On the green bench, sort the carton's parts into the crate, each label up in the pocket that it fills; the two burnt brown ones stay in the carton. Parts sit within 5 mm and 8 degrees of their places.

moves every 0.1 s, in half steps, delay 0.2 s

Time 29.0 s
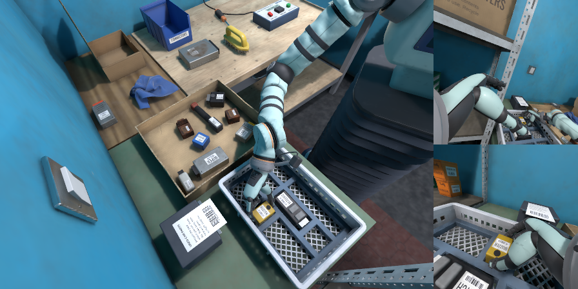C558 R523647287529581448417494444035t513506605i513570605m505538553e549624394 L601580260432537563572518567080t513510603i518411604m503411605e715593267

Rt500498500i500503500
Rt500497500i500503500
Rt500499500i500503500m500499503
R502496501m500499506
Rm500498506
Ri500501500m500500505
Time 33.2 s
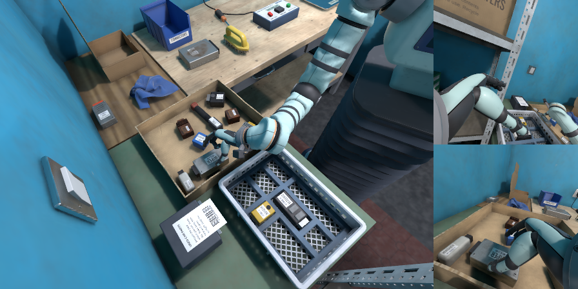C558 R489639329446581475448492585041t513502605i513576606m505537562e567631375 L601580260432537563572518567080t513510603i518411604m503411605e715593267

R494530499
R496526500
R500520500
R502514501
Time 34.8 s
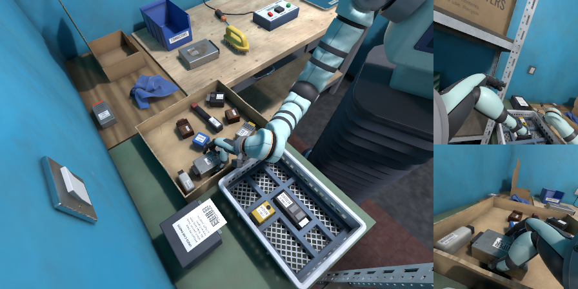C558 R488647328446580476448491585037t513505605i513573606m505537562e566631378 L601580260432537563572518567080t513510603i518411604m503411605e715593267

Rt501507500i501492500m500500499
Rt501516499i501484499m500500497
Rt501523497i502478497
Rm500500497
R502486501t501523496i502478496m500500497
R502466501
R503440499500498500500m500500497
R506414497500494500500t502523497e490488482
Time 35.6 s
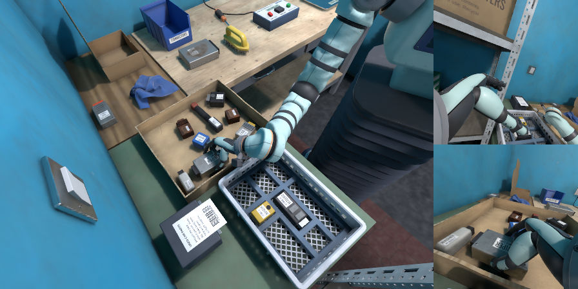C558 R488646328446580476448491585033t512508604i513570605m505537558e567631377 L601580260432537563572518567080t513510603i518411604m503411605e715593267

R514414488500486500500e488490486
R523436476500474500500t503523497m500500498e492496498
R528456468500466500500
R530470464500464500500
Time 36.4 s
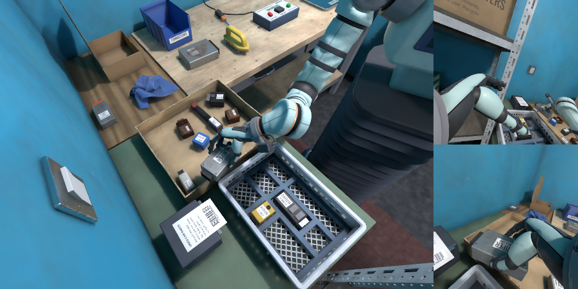C558 R498625316458581458421491561034t512507604i513570605m505537553e565630376 L601580260432537563572518567080t513510603i518411604m503411605e715593267

R534496462500464500500
R534498462500464500500
R535498460498462499500
R533496459498462499500
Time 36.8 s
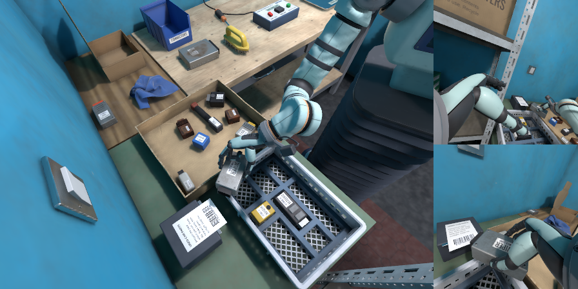C558 R505624306471581449408490537034t512507604i513570605m505538552e562630380 L601580260432537563572518567080t513510603i518411604m503411605e715593267

R533496459498464499500e475490511
R533496459498464499500
R533498459498464499500
R533498459498464499500
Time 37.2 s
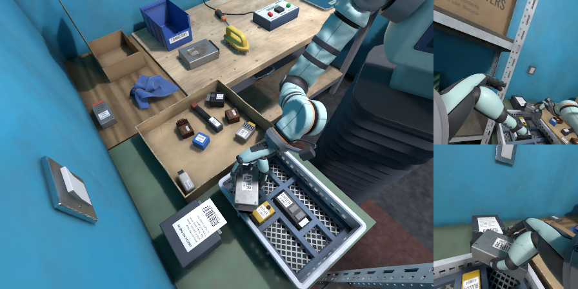C558 R513625296487581442401491510034t512507604i513570605m505538552e559629383 L601580260432537563572518567080t513510603i518411604m503411605e715593267

R533496459500462500500
R533496459500462500500
R533498459498464499500e473480495
R533500459498464499500e474478494
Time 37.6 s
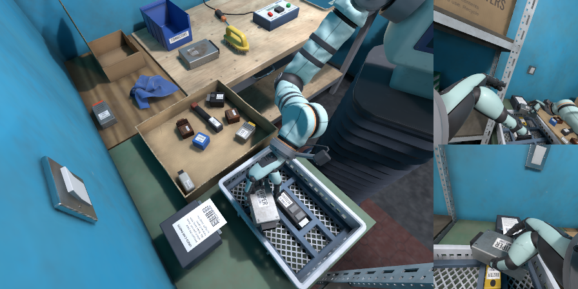C558 R521625286503581441402491482034t512507604i513570605m505538552e554626383 L601580260432537563572518567080t513510603i518411604m503411605e715593267

R534504457498464499500e478478487
R535508456498464499500
R534510457498470499500
R532514461498480499500
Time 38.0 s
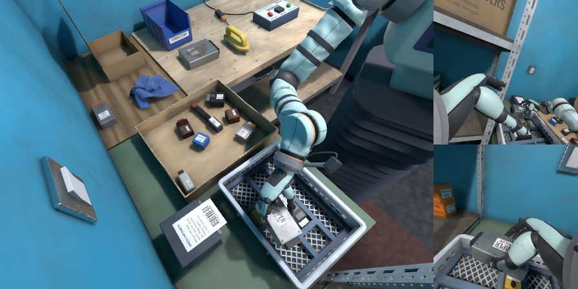C558 R530627276519581444411491456034t512507604i513570605m505538552e549622381 L601580260432537563572518567080t513510603i518411604m503411605e715593267

R523512472501490498500
R512502488
hold
hold
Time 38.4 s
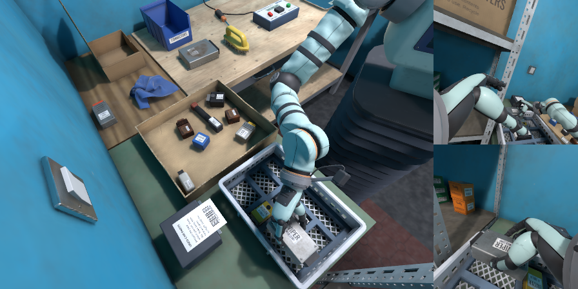C558 R536630269527581447417491445034t512507604i513570605m505538552e549620376 L601580260432537563572518567080t513510603i518411604m503411605e715593267

hold
R499514502498498499500
R500532500
R500542500t503524497i501479497
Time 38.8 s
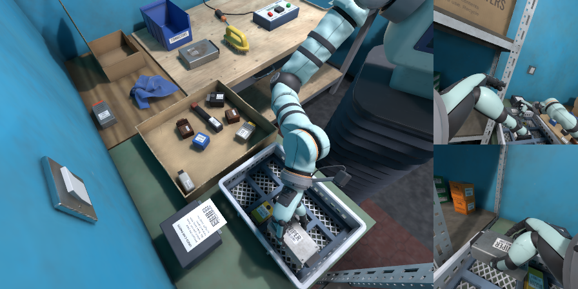C558 R536630269527580447417491445034t512507604i513570605m505538552e549620376 L601580260432537563572518567080t513510603i518411604m503411605e715593267

R501546503
R501542503
R501536503
R501526503
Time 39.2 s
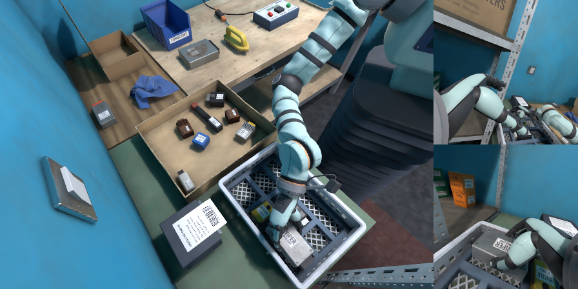C558 R536641268528580447418492444034t513508605i512570605m505538552e551622378 L601580260432537563572518567080t513510603i518411604m503411605e715593267

R501516503498500499500
R501506503
hold
hold
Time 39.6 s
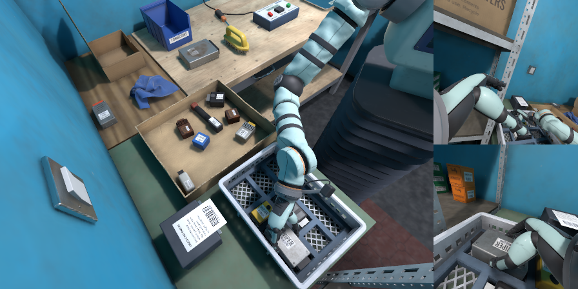C558 R536647268528580447418492444034t513508605i512570605m505538552e553623378 L601580260432537563572518567080t513510603i518411604m503411605e715593267

R501498503t501512499i501489499
Rt500499500i500499500
Ri500501500
Rt500498500i500501500
Rt500498500i500502500
Rt500498500i500502500
R502498501t500497500i500503500
Rt500498500m500499502
Rt500499500m500499504
hold
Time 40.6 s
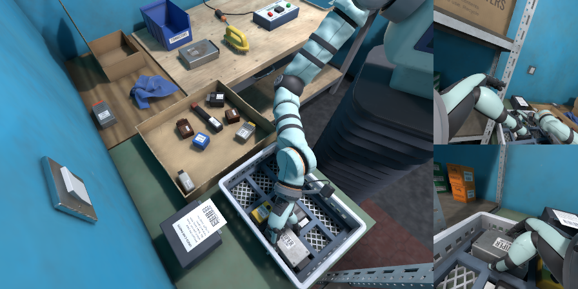C558 R536647268528580447418492444040t513503605i512574605m505538553e553624378 L601580260432537563572518567080t513510603i518411604m503411605e715593267

R499494502i501501500
hold
R501494503
R501494503
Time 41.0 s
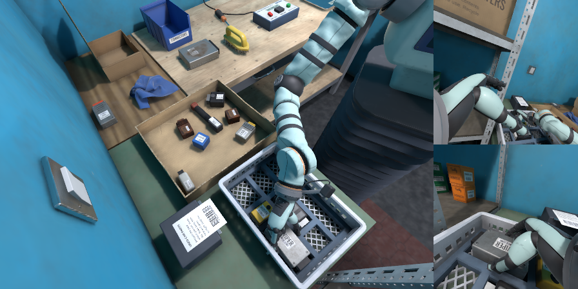C558 R536647268528580447418492444040t513503605i512574605m505537556e553623378 L601580260432537563572518567080t513510603i518411604m503411605e715593267

R501480503i500502500
R499452502
R496430511500498500500
R490418529
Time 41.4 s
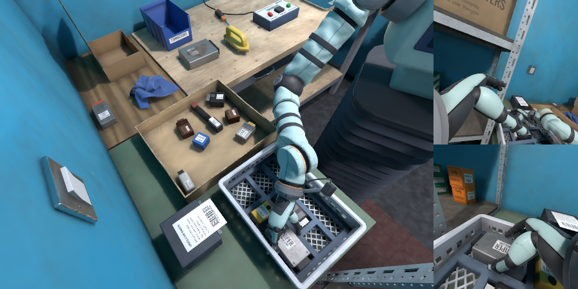C558 R536644268528580447418492444041t513503605i513575605m505537556e552623378 L601580260432537563572518567080t513510603i518411604m503411605e715593267

R482428554502494501500i500499500m500500503e459476539
R474452580503486502500i500499500m500500504
R469472593503482502500m500500505
R466488598502480501500
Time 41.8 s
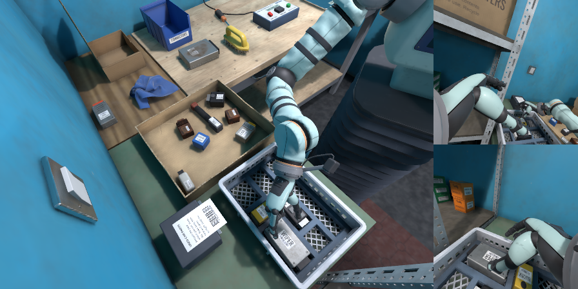C558 R533629277529581448420491441041t513503605i512576605m505537558e546620383 L601580260432536563572518567080t513510603i518411604m503411605e715593267

R463494599502480501500
R463496599503480502500m500500501
R466498598503478502500
R467498599504478500500e491460587
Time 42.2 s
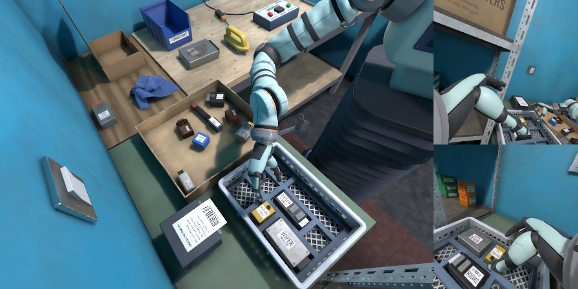C558 R525627298534582454429491430041t513503605i512575605m505537562e538614403 L601580261432537563572518567080t513510603i518411604m503411605e715593267

R466498601503480502500e497462580
R465498600503480502500e503464574
R466498598503478502500e509468563
R466498598502478504500e513474556
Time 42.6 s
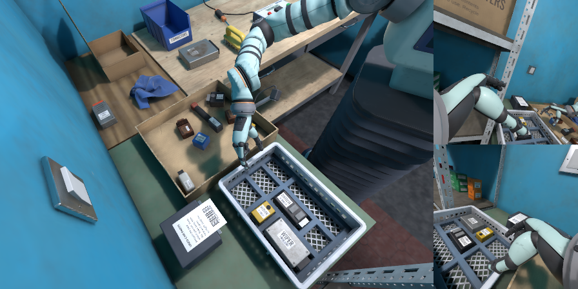C558 R518627320539584462441492420041t513503605i512575605m505537562e536605423 L601580261432537563572518567080t513510603i518411604m503411605e715593267

R466498598502480504500e516480549
R466498598503480502500
R467498599503480502500
R467498599502480504500
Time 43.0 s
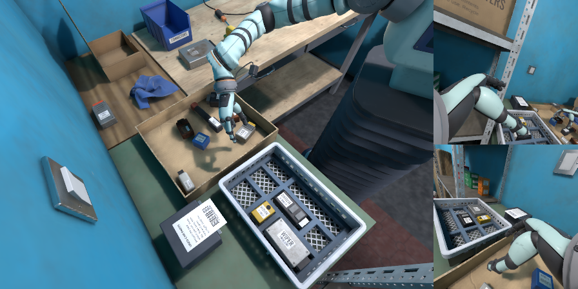C558 R510627342542586470455492411041t513503605i512575605m505537562e539599437 L601580261432537563572518567080t513510603i518411604m503411605e715593267

R466498598502478504500
R466498598502478504500
R467502599502480504500
R467510599502480504500
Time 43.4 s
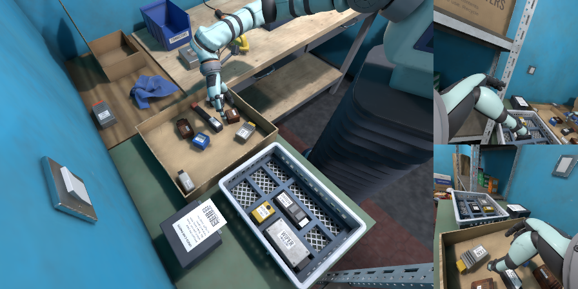C558 R502627364544587478470492405041t513503605i512575605m505537562e542595444 L601580261432537563572518567080t513510603i518411604m503411605e715593267

R469520593502482504500
R472534588502484504500
R477544575503488502500
R485544554
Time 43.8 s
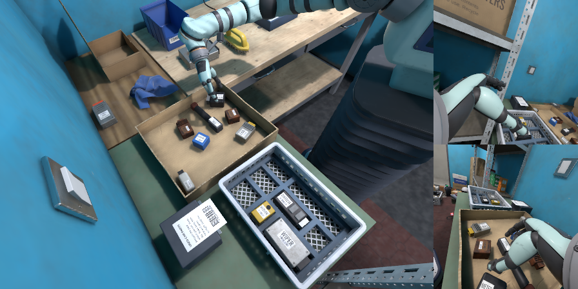C558 R495631385544588485483491402041t513503605i512575605m505537562e543593446 L601580261432537563572518567080t513510603i518411604m503411605e715593267

R492530533502498501500
R498512515
hold
hold
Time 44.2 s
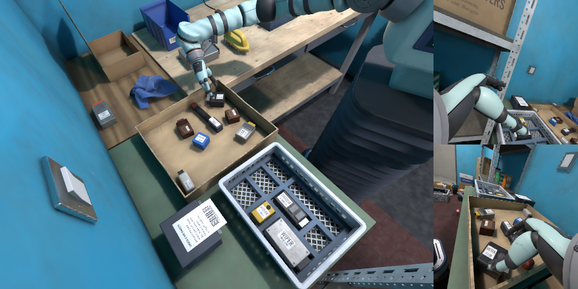C558 R492639395544589487488492401041t513503605i512575605m505537562e542594444 L601580261432537563572518567080t513510603i518411604m503411605e715593267

hold
hold
hold
R504496500
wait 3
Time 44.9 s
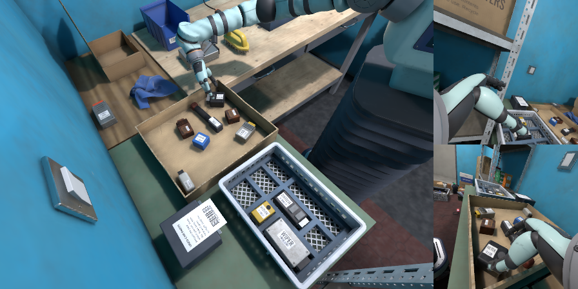C558 R492639395544589488488492401041t513503605i512575605m505537562e542594444 L601580261432537563572518567080t513510603i518411604m503411605e715593267

R505510499t499496500i500504500
R506522497
R506526497
R505526499
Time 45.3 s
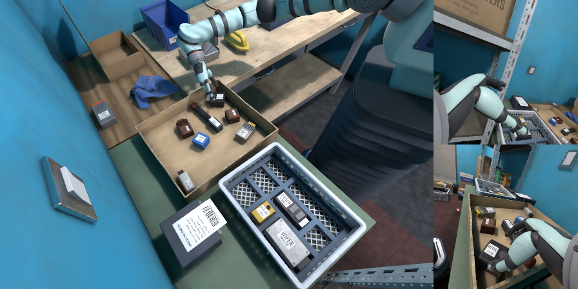C558 R492641395544589488488492401043t513501605i512577605m505537562e542595444 L601580261432537563572518567080t513510603i518411604m503411605e715593267

R504520500
R504514500
hold
hold
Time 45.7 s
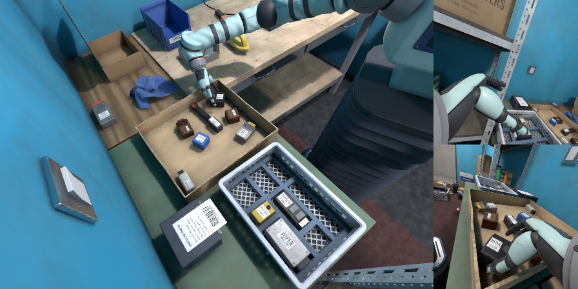C558 R493646395544589487488492401047t512499605i512579605m505537562e543598442 L601580261432537563572518567080t513510603i518411604m503411605e715593267

hold
Rt500504500i500496500
hold
Ri500496500
Rt500503500i500496500
Rt500503500i500495500
Rt500503500
Rt500503500i500495500
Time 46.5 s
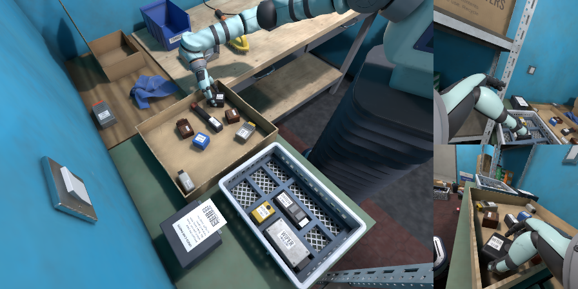C558 R493648395544589488488492401040t512503605i512574605m505537562e543599442 L601580261432537563572518567080t513510603i518411604m503411605e715593267

Rt501500500i500495500
Rt500501500i500498500
Rt501509500i501491500m500500499
R503498502t501518499i502485498m500500497
Rt501520499i502482498
R502486501t501521498i502480497m500500497
R503464499m500500497
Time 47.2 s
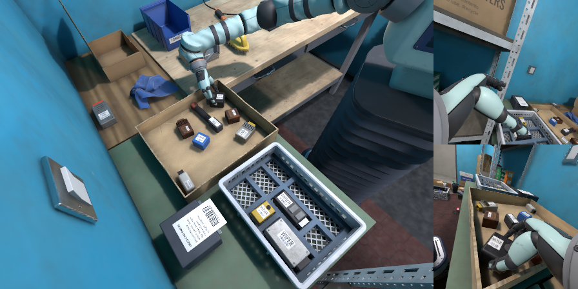C558 R493648395544589488488492401035t513505605i513569606m505537561e543599442 L601580261432537563572518567080t513510603i518411604m503411605e715593267

R504440498502502501500
R506418494m500500497
R510414476498508499500
R516426445498516499500
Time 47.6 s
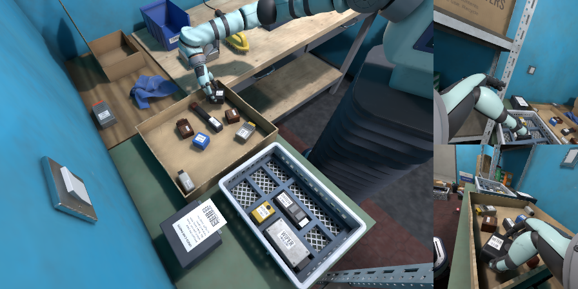C558 R493641394544589488487493401034t513506605i513569606m505537557e543596445 L601580261432537563572518567080t513510603i518411604m503411605e715593267

R520448422498522499500m500500498
R523470409498526499500
R524486403498528499500
R525492401499528502500m500501498e496518486
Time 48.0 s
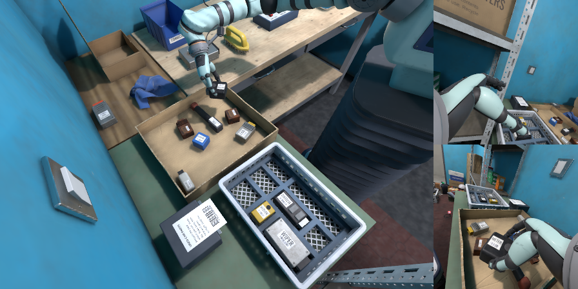C558 R495626383542589484477493403034t513506605i513569606m505537555e543590449 L601580261432537563572518567080t513510603i518411604m503411605e715593267

R526496400499528502500
R526498400497528501500
R525496401497528501500
R527496402497528501500
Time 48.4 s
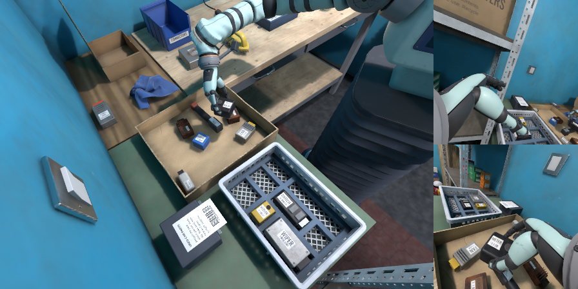C558 R500625361538589476457494410035t513506605i513569606m505538553e542592446 L601580261432537563572518567080t513510603i518411604m503411605e715593267

R526496400497528501500e473506454
R525498401499528502500e473518440
R525498401499528502500e476528430
R526500400499530502500e481540417
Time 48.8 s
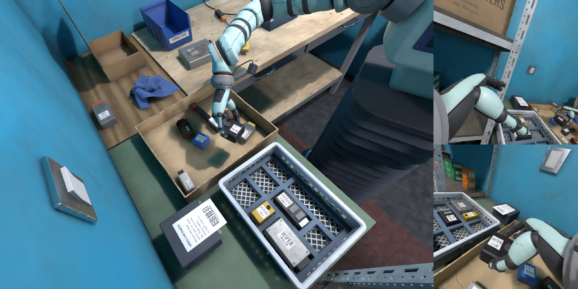C558 R505625338532589468439494421035t513506605i513569606m505538553e536592438 L601580261432537563572518567080t513510603i518411604m503411605e715593267

R525502401499528502500e491548409
R523508405499524502500
R522514418499518502500
R519516437499510502500
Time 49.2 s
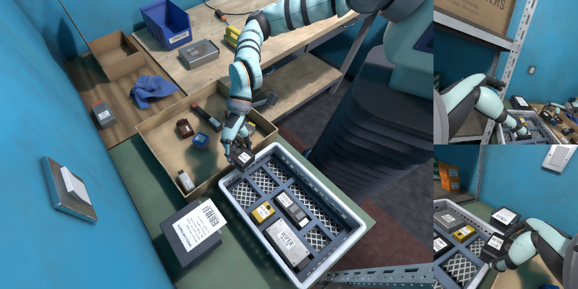C558 R510626316525589462424494436035t513506605i513569606m505538553e532600420 L601580261432537563572518567080t513510603i518411604m503411605e715593267

R512514460499504502500
R506506485499502502500
hold
hold
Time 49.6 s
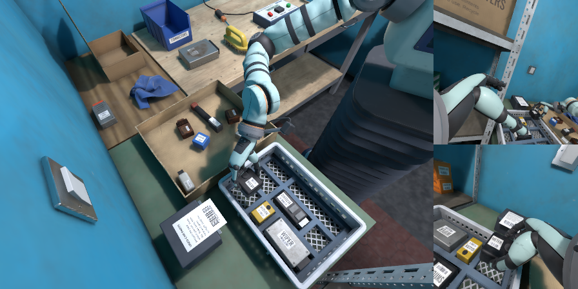C558 R514630302521589460419493442035t513506605i513569606m505538553e533607406 L601580260432537563572518567080t513510603i518411604m503411605e715593267

hold
R498514499500502500500
R497530498501502498500t503521498
R498540499501502498500
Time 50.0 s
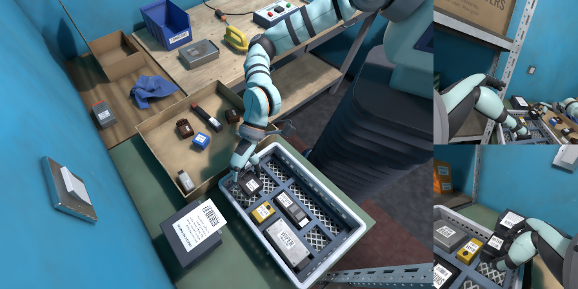C558 R514630301520589459418493443035t513506605i513569606m505538553e534607406 L601580261432537563572518567080t513510603i518411604m503411605e715593267

R500546500
R502544501
R502536501
R501526503
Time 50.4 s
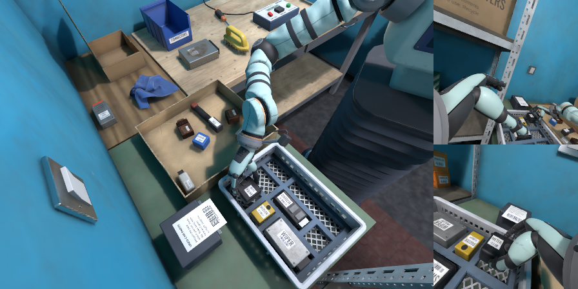C558 R513638301521589459417494444035t514506605i513569606m505538553e536611405 L601580260432537563572518567080t513510603i518411604m503411605e715593267

R501516503
R504508500
R503500499502502501500
hold
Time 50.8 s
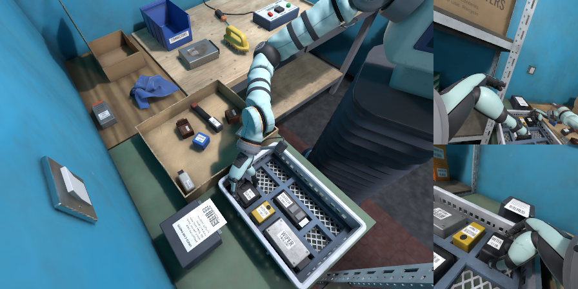C558 R513646301521589459417494444035t514506605i513569606m505538553e538614405 L601580261432537563572518567080t513510603i518411604m503411605e715593267

Rt500521498
Rt500516499i501485498
Rt500505500i500495500
R502498501t501499500i500501500
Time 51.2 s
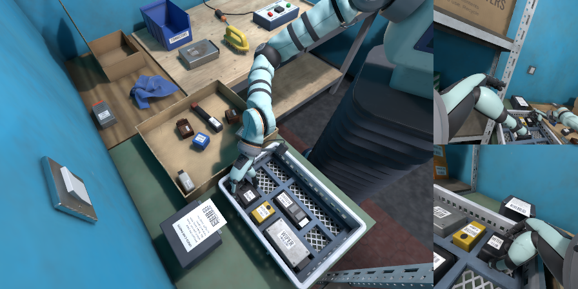C558 R513647301520589460417494445035t514506605i513569606m505538553e539614404 L601580260432537563572518567080t513510603i518411604m503411605e715593267

Rt501499500i500501500
Rt500498500i500502500
Rt500498500i500502500
Rt500498500i500502500
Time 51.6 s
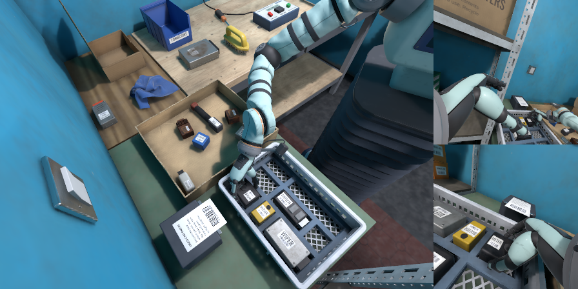C558 R513647301520589460417494445038t514504605i513570606m505538553e539614404 L601580260432537563572518567080t513510603i518411604m503411605e715593267

Ri500502500
Rt500501500i500503500m500499504
Rt499501500m500498506
R502496504m500499507
R502494504i500502500m500500505
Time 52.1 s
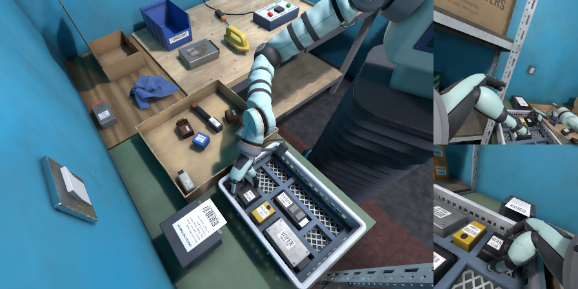C558 R513647301520589460417494445041t514502605i513573606m505538553e539614404 L601580261432537563572518567080t513510603i518411604m503411605e715593267

hold
R503494502m500500502
R503488502
R502466501
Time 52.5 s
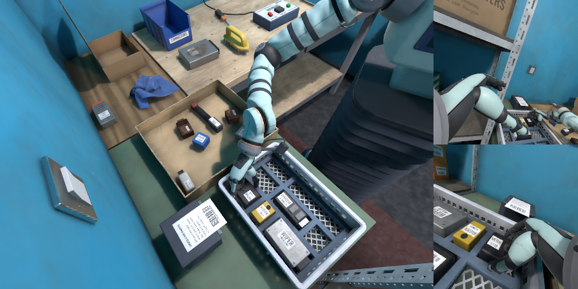C558 R513647301520589460417494445040t513503605i513575606m505537560e539614405 L601580260432537563572518567080t513510603i518411604m503411605e715593267

R499442502m500500501
R483424509497500501500
R461420519
R436440530497500501500
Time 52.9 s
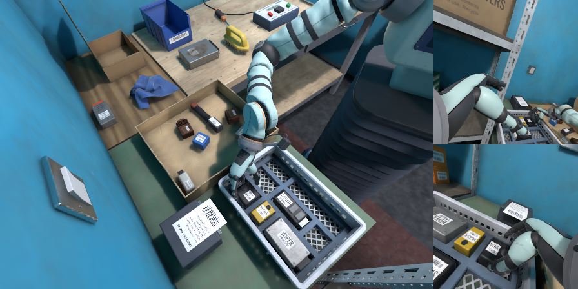C558 R513640301520589460417494445040t513503605i513575606m505536561e537612405 L601580260432537563572518567080t513510603i518411604m503411605e715593267

R415466538495502501500
R405482539494502503500
R404494541494502503500
R406504542494502503500
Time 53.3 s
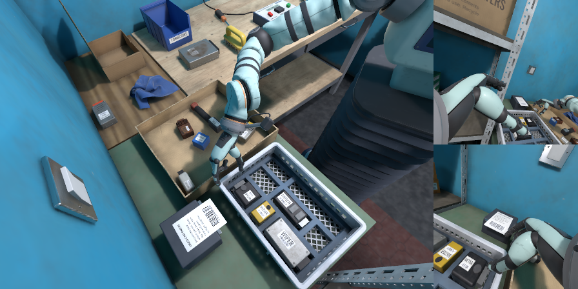C558 R502628306519589458417492445040t513503605i513575606m505536562e531603409 L601580260432537563572518567080t513510603i518411604m503411605e715593267

R407514540495502504500
R414532536495504504500
R424544534494504503500
R443548527
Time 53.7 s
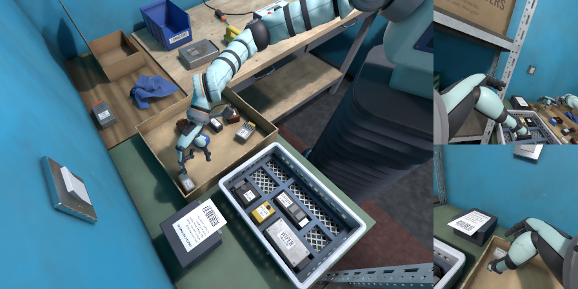C558 R480628315518587453416488446040t513503605i513575606m505536562e529599411 L601580261432537563572518567080t513510603i518411604m503411605e715593267

R462542517498502503500
R483526509
hold
hold
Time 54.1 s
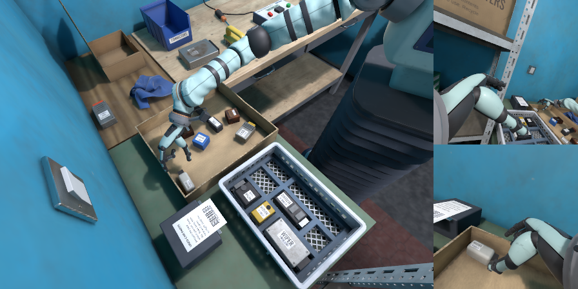C558 R463639321515585450416485448040t513503605i513575606m505536562e530602406 L601580261432537563572518567080t513510603i518411604m503411605e715593267

hold
R504498500t500501500i500499500
R505500499t500507500i500493500
R506502497t500510500i500490500
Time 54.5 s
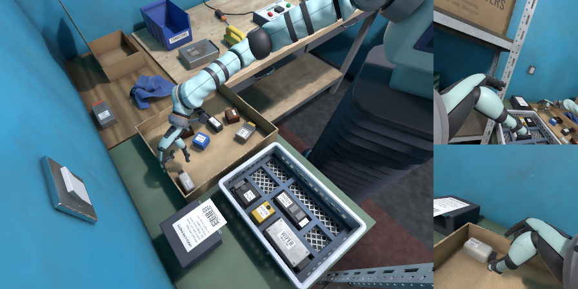C558 R463640322514585450416484449040t513503605i513575606m505536562e530602405 L601580261432537563572518567080t513510603i518411604m503411605e715593267

R506504497t500510500i500490500
R506508497502502501500t500509500i500489500
R509514496t500509500i500493500
R511522497t500500499i500497500
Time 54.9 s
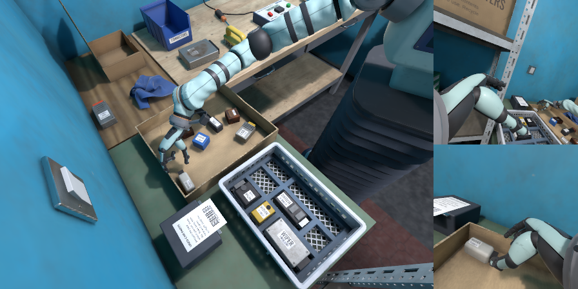C558 R463641321514585450416484449030t513511605i513571606m505536562e531603405 L601580261432537563572518567080t513510603i518411604m503411605e715593267

R509528496t500504499i500490499m500500498
R506536497t501513497i501478497m500500497
R506540497t501516497i501475497
R506546497t501513497m500500497
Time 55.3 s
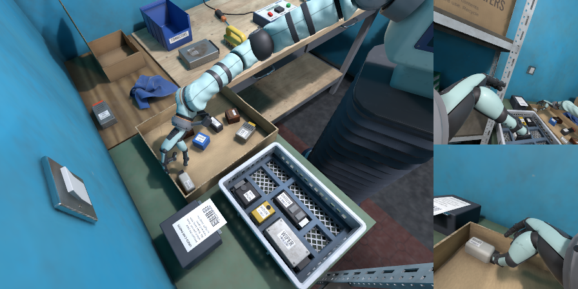C558 R464642321512585449415481450026t513516604i514573605m505536562e531604405 L602580261432537563572518567080t513510603i518411604m503411605e715593267

R506550497m500500497
R509550496t500502499
Rm500500497
R507548495
